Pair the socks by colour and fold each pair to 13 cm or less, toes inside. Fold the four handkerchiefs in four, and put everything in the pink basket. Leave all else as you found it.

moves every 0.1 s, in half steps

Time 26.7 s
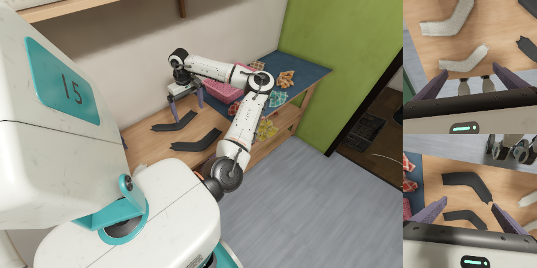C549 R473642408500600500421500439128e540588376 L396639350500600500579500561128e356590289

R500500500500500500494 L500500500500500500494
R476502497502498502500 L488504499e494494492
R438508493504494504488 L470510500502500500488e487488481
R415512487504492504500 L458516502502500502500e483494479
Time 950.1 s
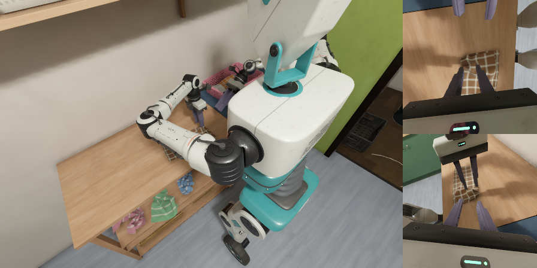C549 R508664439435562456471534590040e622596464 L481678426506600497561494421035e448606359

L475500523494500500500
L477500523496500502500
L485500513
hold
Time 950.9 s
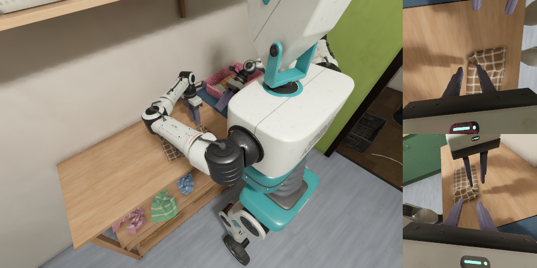C549 R508664439435562456471534590040e622596464 L477678431506600494561492421040e451606363

L520518507506500500495
L522520507506500500500
L520518507506500498495
L516520505506500498500
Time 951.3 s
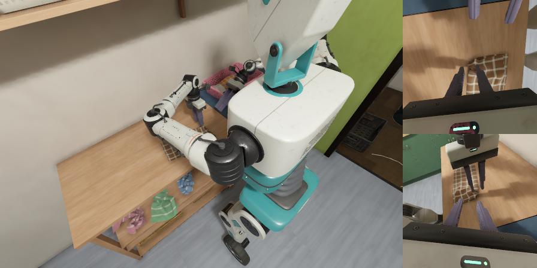C549 R508664439435562456471534590040e622596464 L481682432506600498561495421032e452608363

L510522505506500498500
L506522502
L502524502502500500500
L502526502
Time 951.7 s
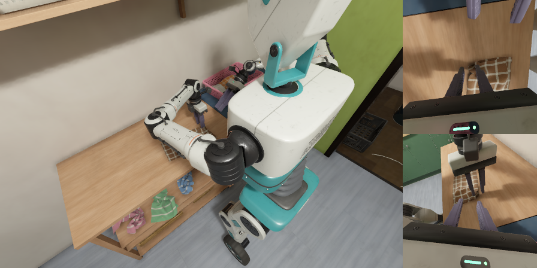C549 R508664439435562456471534590040e622596464 L482687433506600501561497421032e452611362

L502524502
L500518500
L500514500500500500494
L502508498
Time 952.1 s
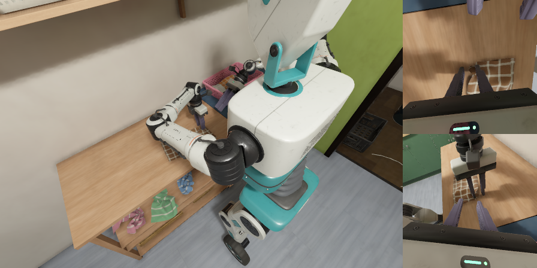C549 R508664439435562456471534590040e622596464 L483691433506600501561497421032e453613363

L504504496500500500488
L504504494
L502504494500500500493e496494498
L504504492
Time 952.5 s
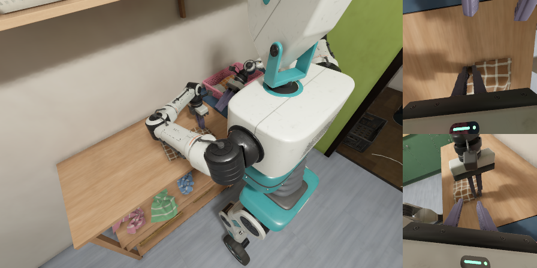C549 R508664439435562456471534590040e622596464 L484691432506600501561497421014e452613362

L504504492500500500493
L504504492500500500493
L504504492
L504504492498500500495
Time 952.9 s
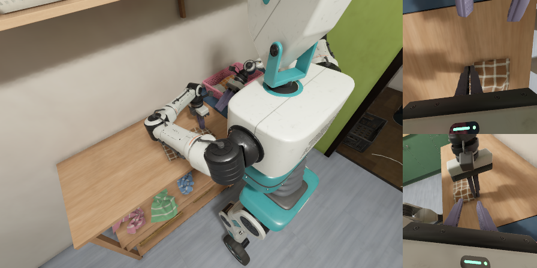C549 R508664439435562456471534590040e622596464 L484691431506600501561497421002e451613361

hold
hold
L502504498500500500500
hold
hold
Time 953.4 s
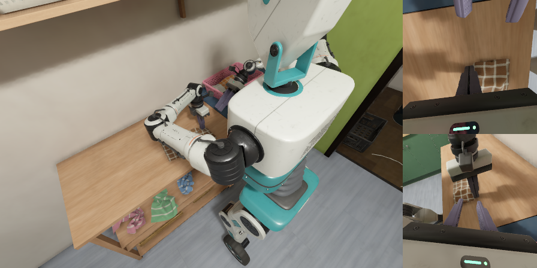C549 R508664439435562456471534590040e622596464 L485691431506600501561497421002e452613361

L502496498
L502486496
L502480498
L502476498500500498500
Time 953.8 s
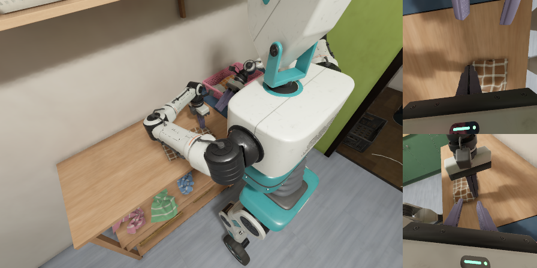C549 R508664439435562456471534590040e622596464 L485688430506600501561497421002e451612361

L502474496500498492500
L500472494503498486500
L500472492505498482500
L503470490505496480500
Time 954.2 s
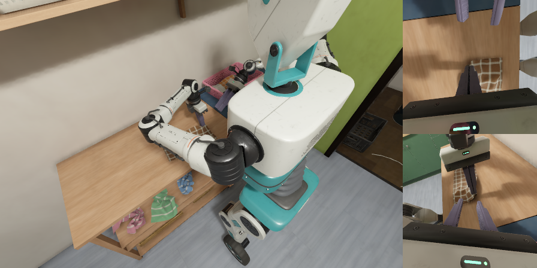C549 R508664439435562456471534590040e622596464 L485682429515599503562493421002e447611357

L503468488503496480500
L503468488503498482500
L503466486503498482500
L503464482503498482500
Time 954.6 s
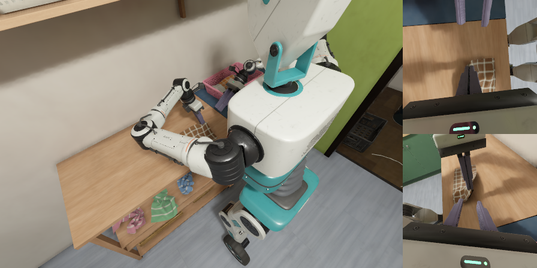C549 R508664439435562456471534590040e622596464 L486675426529596506562487423002e443611351

L503462480503498480500
L503462482503498482500
L503476488503498490500
L502492496
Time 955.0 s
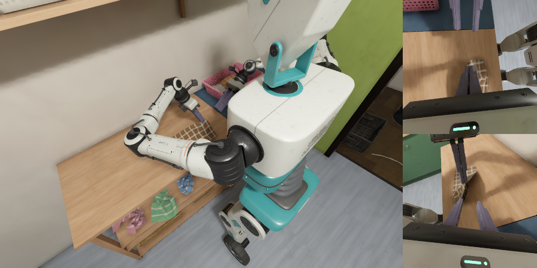C549 R508664439435562456471534590040e622596464 L486667422539591509561481423002e439611344

hold
hold
hold
hold
R483518481496498502500
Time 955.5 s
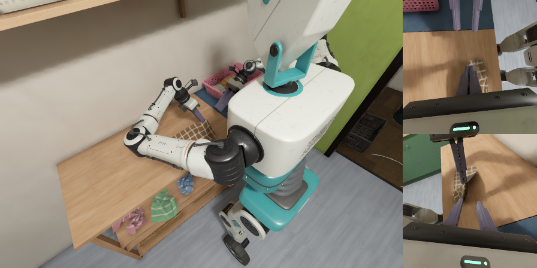C549 R508664439435562456471534590040e622596464 L486667423539591509561481423002e439611344

R468536464490494503503
R464542458488494503500
R466538462490496505504
R470532466490494505500
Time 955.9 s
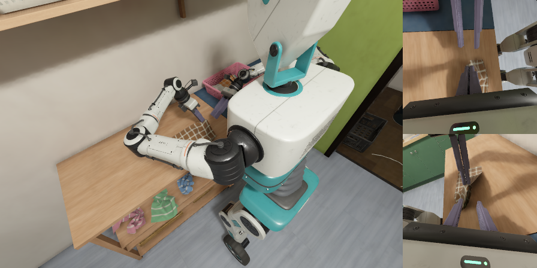C549 R500672431435556449466539586044e613604466 L486667423539591509561481423002e439611344

R474526471490494503500
R475522473492496504500
R479520475494498504500
R481516477494498502500
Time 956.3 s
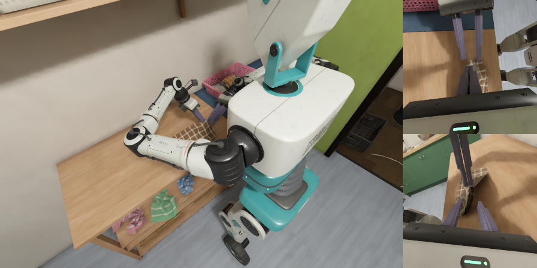C549 R495677425436551443462544581044e607612465 L486667423539591509561481423002e439611344

R481514481494498502500
R481512481494496502500
R485512483496496502500
R487508485496498502500
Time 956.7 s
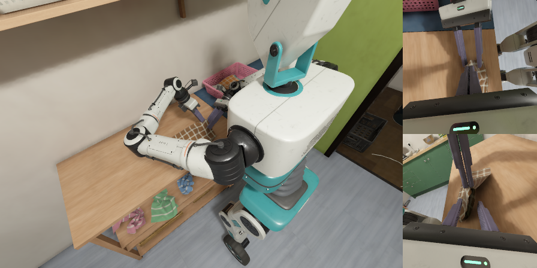C549 R491680421437547439460547578044e602616465 L486667423539591509561481423002e439611344

R491504487496498502500
R494502496496498502500
hold
hold
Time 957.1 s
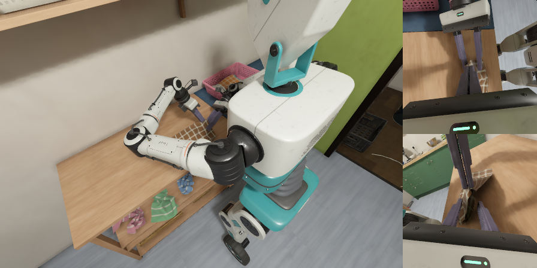C549 R489681419437545437458549576044e600619464 L486667423539591509561481423002e439611344

hold
R500500500500500500493
R502500498
hold
R500500500
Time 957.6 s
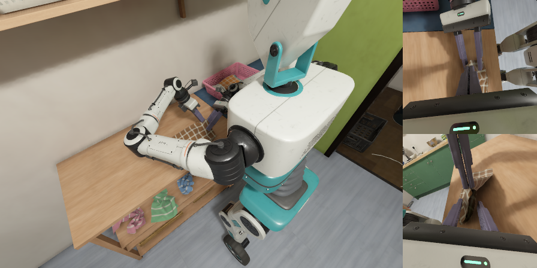C549 R490681419437545437458549576037e600619464 L486667423539591509561481423002e439611344

hold
hold
R500500500502500500492
hold
